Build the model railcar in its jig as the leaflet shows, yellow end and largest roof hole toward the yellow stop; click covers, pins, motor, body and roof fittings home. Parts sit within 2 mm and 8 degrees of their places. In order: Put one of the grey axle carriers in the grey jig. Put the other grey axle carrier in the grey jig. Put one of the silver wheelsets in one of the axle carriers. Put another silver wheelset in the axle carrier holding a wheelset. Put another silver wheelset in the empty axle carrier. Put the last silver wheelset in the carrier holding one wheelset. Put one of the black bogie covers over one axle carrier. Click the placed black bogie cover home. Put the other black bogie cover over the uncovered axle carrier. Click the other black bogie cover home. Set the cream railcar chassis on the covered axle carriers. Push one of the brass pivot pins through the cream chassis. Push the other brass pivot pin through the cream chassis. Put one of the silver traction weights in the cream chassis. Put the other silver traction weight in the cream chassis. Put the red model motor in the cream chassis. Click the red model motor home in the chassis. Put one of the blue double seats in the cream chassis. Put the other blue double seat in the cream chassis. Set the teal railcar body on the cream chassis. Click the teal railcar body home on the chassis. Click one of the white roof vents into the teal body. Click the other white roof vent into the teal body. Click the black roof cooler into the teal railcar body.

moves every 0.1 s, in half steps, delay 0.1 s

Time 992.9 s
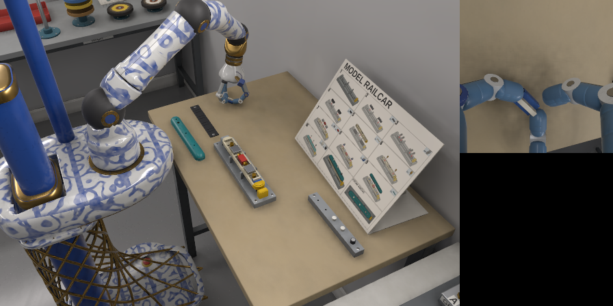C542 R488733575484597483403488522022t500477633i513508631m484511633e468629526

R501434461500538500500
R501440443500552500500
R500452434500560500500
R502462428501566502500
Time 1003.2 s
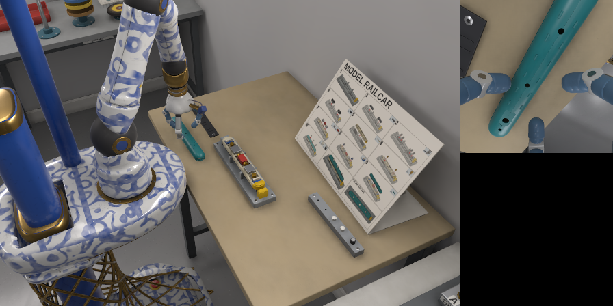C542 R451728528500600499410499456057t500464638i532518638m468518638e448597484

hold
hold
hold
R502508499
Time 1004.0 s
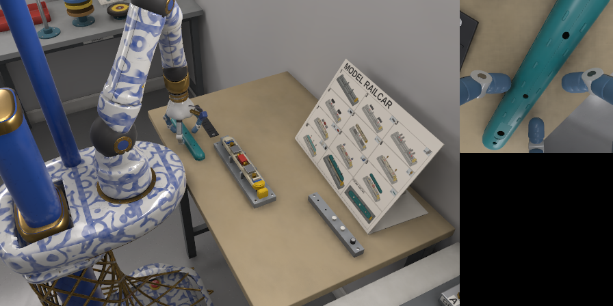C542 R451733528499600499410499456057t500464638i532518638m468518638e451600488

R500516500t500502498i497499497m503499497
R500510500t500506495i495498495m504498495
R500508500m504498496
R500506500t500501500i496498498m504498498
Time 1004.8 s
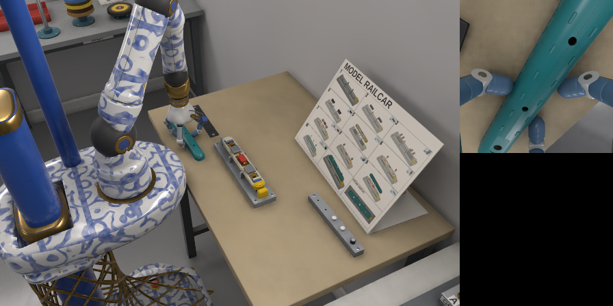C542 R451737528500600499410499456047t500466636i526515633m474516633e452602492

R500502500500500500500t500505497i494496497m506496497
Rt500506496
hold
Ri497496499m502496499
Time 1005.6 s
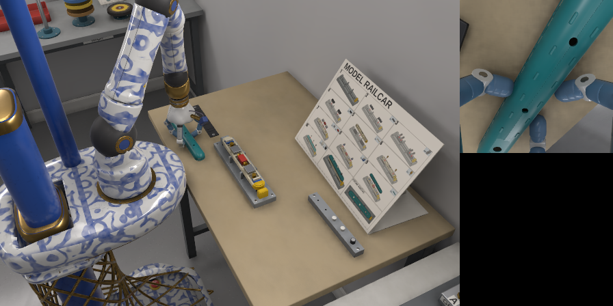C542 R451737528499600499410499456042t500468634i523515632m477515632e452602492

R514440488502524499500
R524432482500542500500
R532438476500558500500
R538450473501568502500
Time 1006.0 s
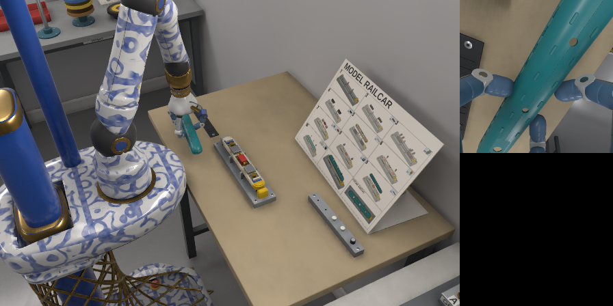C542 R455725525500600500403500477042t500468634i523515632m477515632e447596481

R540460469501572502500
R542466468498574501500t500504498i498495498m502495498
R542474468498576501500
R542478468500576500500
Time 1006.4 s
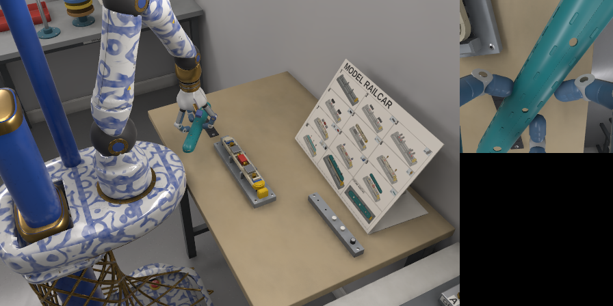C542 R463717519499600500404499529042t500467634i523514632m477514632e439592473

R541482466500574500500
R541486466500574500500
R542488468500576500500
R542490468500576500500
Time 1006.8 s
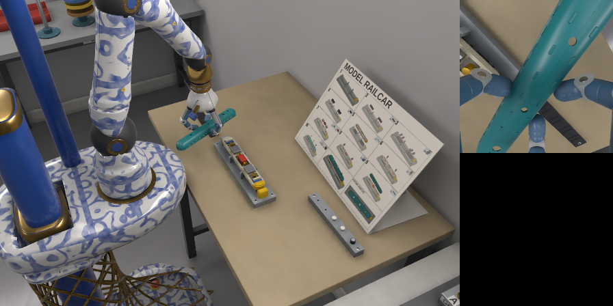C542 R471714512499600501434499575042t500467634i523514632m477514632e437591470

R541492466500576500500
R541494466500576500500
R541496466500576500500
R541498466499576498500
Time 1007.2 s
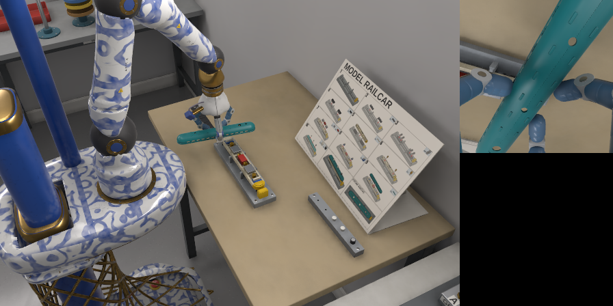C542 R480712505500600501484499599042t500467634i523514632m478514632e437591468

R541500466499576498500
R542502468500576500500
R542504468500574500500
R541506466500574500500
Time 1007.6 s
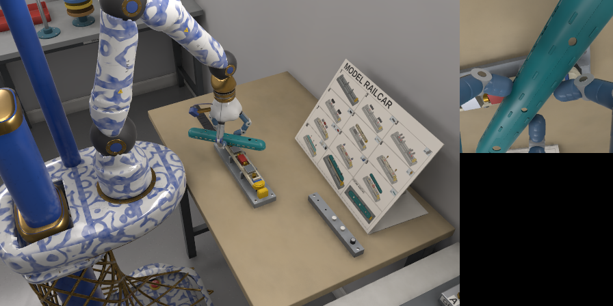C542 R488713498500600501539499592042t500467634i523514632m478514632e440591468

R541512466499576498500t500506498i497497498m503497498
R540516469499574498500
R535520472500564500500
R528524476500552500500
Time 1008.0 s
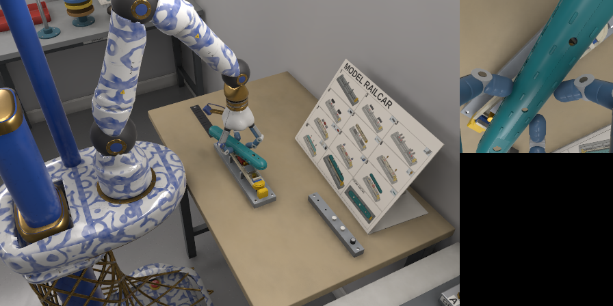C542 R497716491501600500580499559041t500467634i522514632m478514632e445593468

R516524484499534498500
R510522493499518498500
hold
R500504500500502500500
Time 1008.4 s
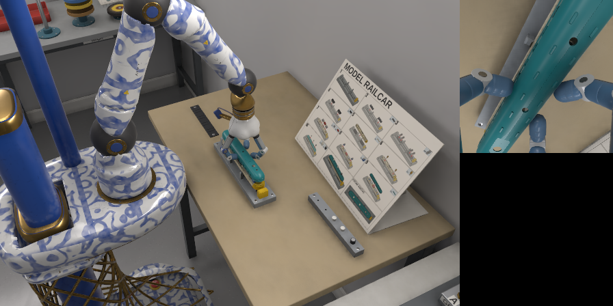C542 R500721488501600500592499540041t500467634i522514632m478514632e451595470

hold
hold
R500502500503498496500
R500504500504500495500
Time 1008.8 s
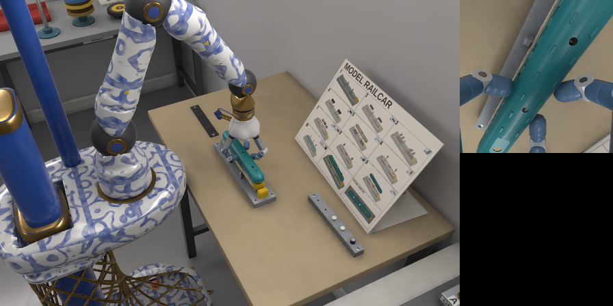C542 R500721489501600500592499540041t500467634i522514632m478514632e451595470

R500506500
R500508500502500499500
R500510500
R500508500
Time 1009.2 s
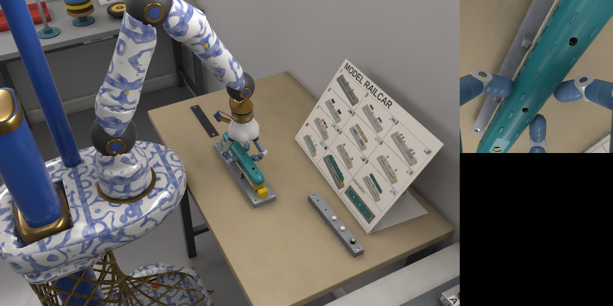C542 R500723489503600502592496540041t500467634i522514632m478514632e452596470

R500504500
R500504500
hold
R500502500
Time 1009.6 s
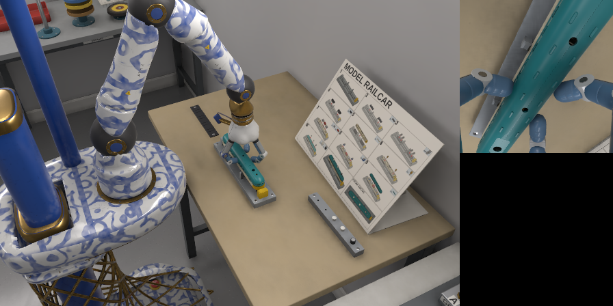C542 R500724489503600502592496540041t500467634i522514632m478514632e453596470

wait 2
R500502500t500504498i498498499m502498499
Rt500501500i499499500m501499500
Rt500499501i501500500m499500500
Ri502501500m498501500
R500500500t500498503
Rt500498503i503501500m497501500
Rt500492507i506503505m494503505
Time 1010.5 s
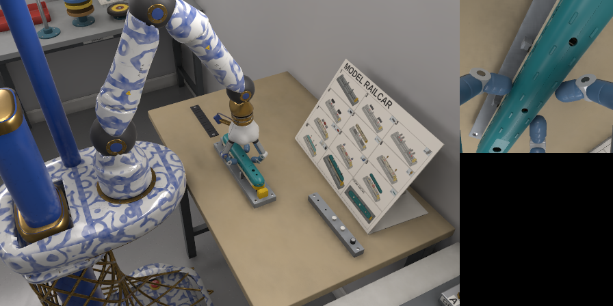C542 R500725489503600502592496540045t500465636i523515631m477516631e453596470

Rt500497504i507503506m493503506
Rt500499501
Ri503501502m497501502
Rt500503498m498500501
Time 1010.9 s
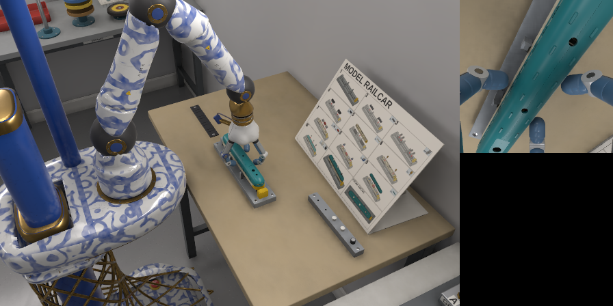C542 R500725489503600502592496540057t500461640i530518637m470518637e453596470

Rt500502498
hold
hold
hold
R500484500
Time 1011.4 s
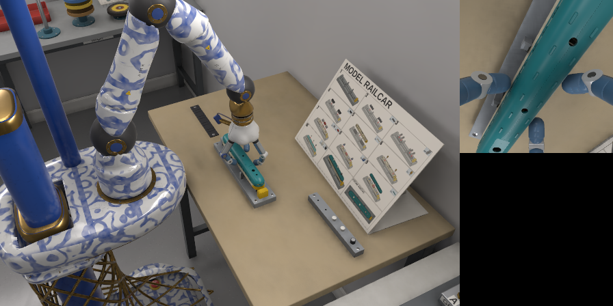C542 R500725489503600502592496540056t500464638i531519637m469518638e453596470

R500468500
R500464500
R499472498t500502498i498498497m502499497
R494486497499500503500t500505495i496497495m504497495
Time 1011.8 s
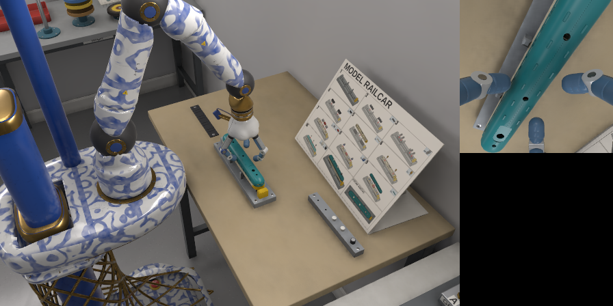C542 R500720489503600502592496540056t500463638i531519637m469518638e449595469

R488498495497500504500
R485504494497500504500i496498498m504498498
R483504493497500504500t500501499i497498499m504498499
R482504492498500505500t500501500
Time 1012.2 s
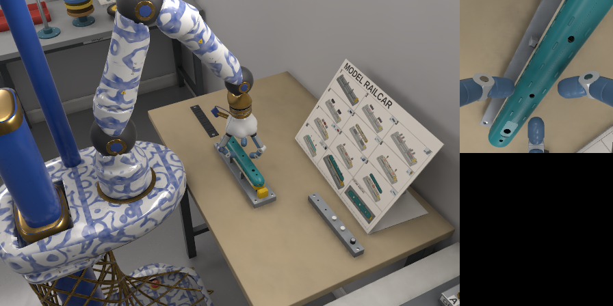C542 R498718488501600501592498540047t500468633i527516633m473515633e448594468

R485506492t500502500i499499500
R491508496499500503500t500503500
R497508499t500499500i498499499m503499499
R500508500t500503498i494497497m505497497
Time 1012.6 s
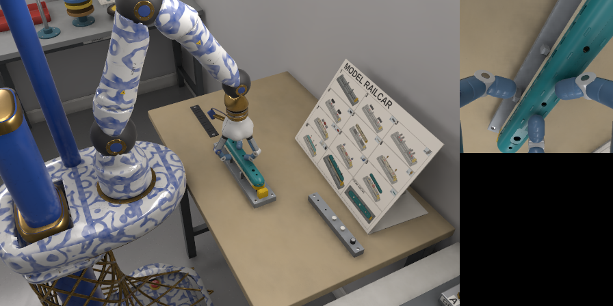C542 R495720487499600500592501540041t500470633i525514632m476514633e447594468

R500510500t500502499i500500501m499500500
R500510500t500502500
R498512501i504502503m496502503
R500514500m496503503
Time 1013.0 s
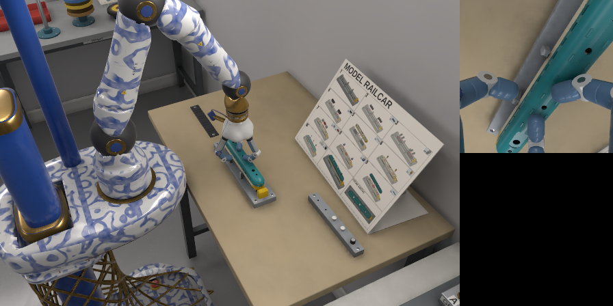C542 R495721487499600500592501540035t500472632i521512630m478512630e449594469

R499516498i505503504m496503504
Ri506503505m495503505
Ri506503506m495504506
Ri507504506m494504506
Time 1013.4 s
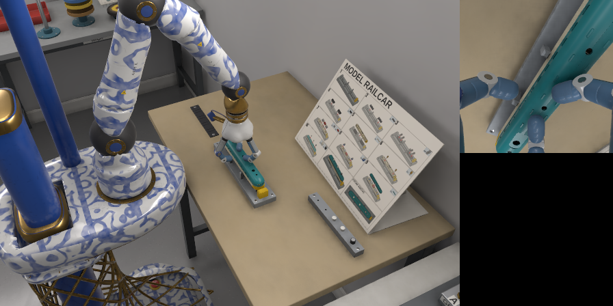C542 R495721487500600500592500540036t500472632i521513629m478512629e449594469

Ri508504507m493504507
Rm492505507
R498518501i509504507m492505507
R498520501i510505507m491505507
Ri510505508m490505508
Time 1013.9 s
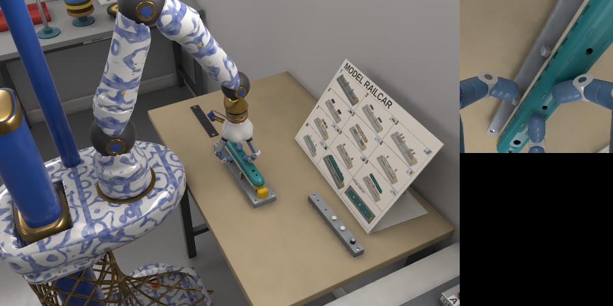C542 R495721486500600500592500540036t500472632i521513630m478513630e449594469

Ri511505508m490506508
Ri512505509m489506509
Ri513506509
R498518501t500498500i516507509m486508509
R498504501t500497500i517508509m484508509
R504488498t500504500i506502506m495502506
